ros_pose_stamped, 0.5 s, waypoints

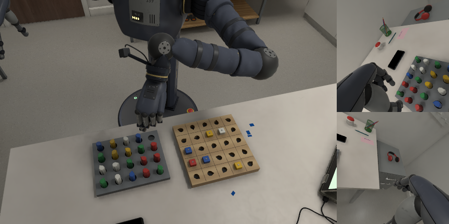R 475 -294 1062, 0 0 -100, 100 0 0, 96, tips 15 -12 123, 21 106 124, 4 106 125, -13 107 122, -28 104 102. L 545 162 937, 1 0 -100, -100 -1 -1, 22, tips 15 -21 125, 15 -71 126, 6 -43 74, -10 -40 66, -21 -39 60. Camera 944 346 1526, -60 -18 -78, -30 96 1
right_pose: {position: {x: 0.4748, y: -0.2944, z: 1.0621}, orientation: {x: -0.707, y: -0.707, z: 0.000, w: 0.001}}
right_gripper: {position: 0.0960}
right_thumb: {thumb_x: 0.0149, thumb_y: -0.0120, thumb_z: 0.1231}
right_index: {index_x: 0.0211, index_y: 0.1056, index_z: 0.1242}
right_middle: {middle_x: 0.0039, middle_y: 0.1063, middle_z: 0.1253}
right_ring: {ring_x: -0.0125, ring_y: 0.1067, ring_z: 0.1216}
right_little: {little_x: -0.0281, little_y: 0.1044, little_z: 0.1022}
left_pose: {position: {x: 0.5448, y: 0.1619, z: 0.9372}, orientation: {x: -0.711, y: 0.703, z: -0.002, w: 0.002}}
left_gripper: {position: 0.0218}
left_thumb: {thumb_x: 0.0151, thumb_y: -0.0206, thumb_z: 0.1246}
left_index: {index_x: 0.0152, index_y: -0.0714, index_z: 0.1256}
left_middle: {middle_x: 0.0061, middle_y: -0.0433, middle_z: 0.0742}
left_ring: {ring_x: -0.0103, ring_y: -0.0398, ring_z: 0.0664}
left_little: {little_x: -0.0211, little_y: -0.0386, little_z: 0.0603}

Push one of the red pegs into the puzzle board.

right_pose: {position: {x: 0.4748, y: -0.2945, z: 1.0620}, orientation: {x: -0.707, y: -0.707, z: 0.000, w: 0.001}}
left_pose: {position: {x: 0.5269, y: 0.1688, z: 0.8144}, orientation: {x: -0.714, y: 0.700, z: 0.001, w: -0.002}}
left_gripper: {position: 0.0178}
left_thumb: {thumb_x: 0.0152, thumb_y: -0.0228, thumb_z: 0.1243}
left_index: {index_x: 0.0152, index_y: -0.0710, index_z: 0.1251}
left_middle: {middle_x: 0.0061, middle_y: -0.0439, middle_z: 0.0746}
left_ring: {ring_x: -0.0103, ring_y: -0.0406, ring_z: 0.0665}
left_little: {little_x: -0.0215, little_y: -0.0388, little_z: 0.0597}
